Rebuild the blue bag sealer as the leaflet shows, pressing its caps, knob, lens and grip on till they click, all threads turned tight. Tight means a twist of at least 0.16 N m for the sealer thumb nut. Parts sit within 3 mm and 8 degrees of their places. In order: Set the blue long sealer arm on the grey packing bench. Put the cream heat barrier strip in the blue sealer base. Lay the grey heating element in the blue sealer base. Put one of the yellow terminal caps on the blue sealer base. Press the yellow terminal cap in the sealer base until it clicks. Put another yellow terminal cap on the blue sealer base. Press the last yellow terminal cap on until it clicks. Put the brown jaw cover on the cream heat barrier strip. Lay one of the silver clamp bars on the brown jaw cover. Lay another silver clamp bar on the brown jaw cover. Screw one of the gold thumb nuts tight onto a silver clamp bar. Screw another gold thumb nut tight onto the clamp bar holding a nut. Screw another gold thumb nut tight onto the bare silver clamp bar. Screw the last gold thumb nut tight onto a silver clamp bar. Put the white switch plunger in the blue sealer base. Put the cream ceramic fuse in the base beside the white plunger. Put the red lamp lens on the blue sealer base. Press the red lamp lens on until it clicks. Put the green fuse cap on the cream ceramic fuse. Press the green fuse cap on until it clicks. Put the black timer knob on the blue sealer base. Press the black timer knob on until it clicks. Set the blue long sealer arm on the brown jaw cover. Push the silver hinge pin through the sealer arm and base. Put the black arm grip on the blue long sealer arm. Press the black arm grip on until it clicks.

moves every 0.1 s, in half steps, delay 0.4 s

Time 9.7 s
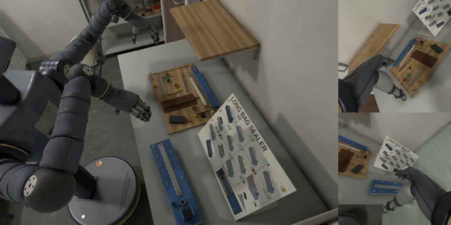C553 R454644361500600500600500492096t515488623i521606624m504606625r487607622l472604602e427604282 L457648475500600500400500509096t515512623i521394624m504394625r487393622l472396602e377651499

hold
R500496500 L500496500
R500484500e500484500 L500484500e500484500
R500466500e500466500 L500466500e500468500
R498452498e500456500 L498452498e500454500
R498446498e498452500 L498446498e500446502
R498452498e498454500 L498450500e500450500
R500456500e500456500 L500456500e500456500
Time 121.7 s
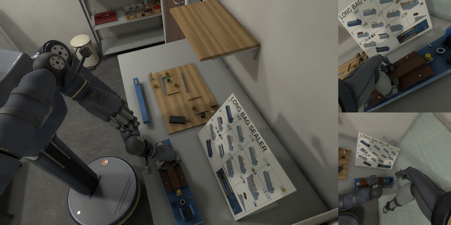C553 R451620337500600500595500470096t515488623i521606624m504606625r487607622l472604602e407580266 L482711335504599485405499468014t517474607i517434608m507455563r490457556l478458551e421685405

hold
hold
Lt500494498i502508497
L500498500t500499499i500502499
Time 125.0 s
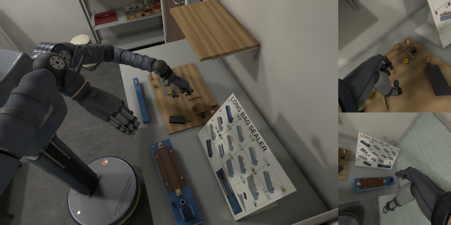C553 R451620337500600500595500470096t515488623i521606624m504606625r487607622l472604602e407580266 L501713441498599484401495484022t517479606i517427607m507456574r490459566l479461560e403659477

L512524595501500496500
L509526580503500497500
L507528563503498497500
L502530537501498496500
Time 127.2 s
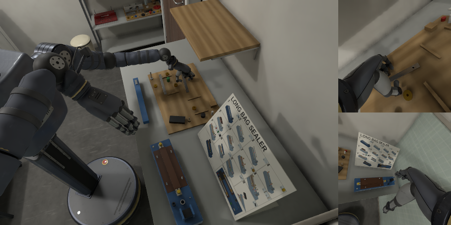C553 R451620337500600500595500470096t515488623i521606624m504606625r487607622l472604602e407580266 L505724477502599484401500484022t517479606i517427607m507456574r490459566l479461560e402670469

hold
L500510500500498500500t500495500i500505500
L500520500
L500524500t500498500i500502500
L500518500t501491497i502508496m500500498r500500498l500499498
L500510500t500501500i500501500m499500500r500501500l500499500
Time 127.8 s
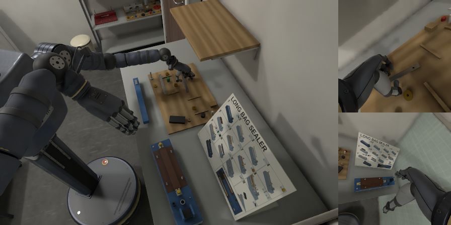C553 R451620337500600500595500470096t515488623i521606624m504606625r487607622l472604602e407580266 L506725477502599485401500484020t517478606i517429607m507456574r490459566l479461560e402670468

Lt500495498i501508498m500500498r500500498l500500499
Lt500503501i499497502m500500501r500500501l500500501
Lt500503502
hold
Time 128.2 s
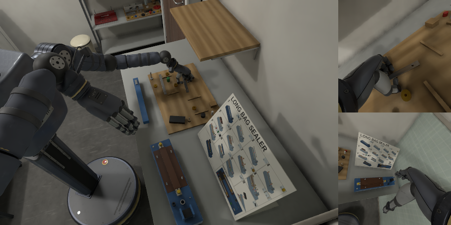C553 R451620337500600500595500470096t515488623i521606624m504606625r487607622l472604602e407580266 L506729477502599484401500483010t517471605i518436605m506456573r490460565l479461559e403671467

hold
L500504500
hold
hold
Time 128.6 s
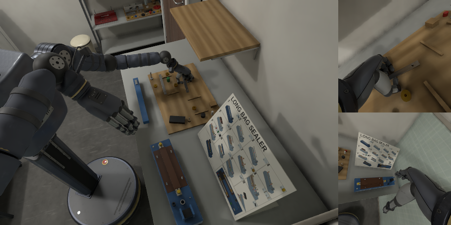C553 R451620337500600500595500470096t515488623i521606624m504606625r487607622l472604602e407580266 L506729477503599484401500483012t517472606i517434607m506456574r490460566l479461559e403671467

Lt500502501
hold
Lt500497501i500504501
Lt500496500
Li501505500
Lt500497500i501505500
Lt500498500i501505500
Lt500498500i500505500
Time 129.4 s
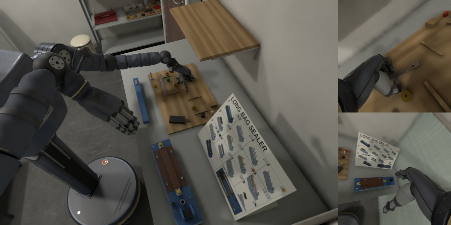C553 R450620337500600500595500470096t515488623i521606624m504606625r487607622l472604602e407580266 L506729477503599485401500483011t517472607i517435608m506456574r490460566l479461560e403671467

Lt500497500i500505500
Lt500499500i500501500
Lt500499499i500502499m500500499r500500499l500500499
Lt501497498i501503498m500500497r500500497l500500498
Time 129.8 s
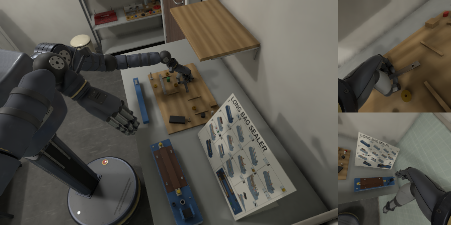C553 R450620337500600500595500470096t515488623i521606624m504606625r487607622l472604602e407580266 L506729477503599485401500483005t518469606i518441608m506456574r490460566l479461560e403671467

Ll501500497
Lt500496499i501505498m500500497r500500497
Lt500496498i501506497m500500497r500500497l501499498
Lt500495498i501507497m500500497r500500497l500500498
hold
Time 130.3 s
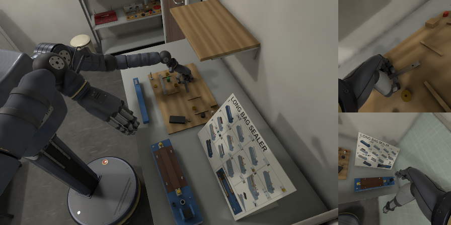C553 R450620337500600500595500470096t515488623i521606624m504606625r487607622l472604602e407580266 L506729478503599485401500483004t518468606i519441608m506456572r490460564l479461558e403671467

Li501508497m500500497r500500497l500500498
L500502500
L500500500m500500497r500499497l500499498
L498498500
L498494500m500499497l500499498
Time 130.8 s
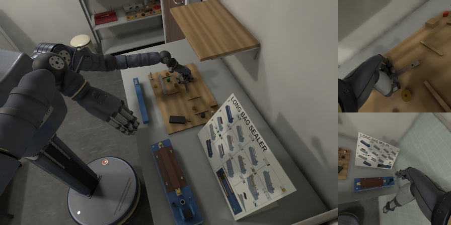C553 R450620337500600500595500470096t515488623i521606624m504606625r487607622l472604602e407580266 L506729477503599485401500483004t518467606i519441608m506456568r490460560l479460555e403671467

L500488500t499494497r499499499
L502484500
L500482500
L498480498r500498499l500499499
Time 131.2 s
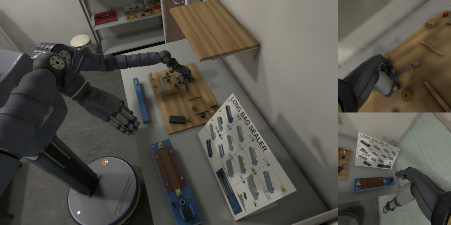C553 R451620337500600500595500470096t515488623i521606624m504606625r487607622l472604602e407580266 L506728477502599484401500483004t518468607i518441609m506456565r490459557l478459553e403671467

L498476498
L500474492
L499472475500500502500
L498470453
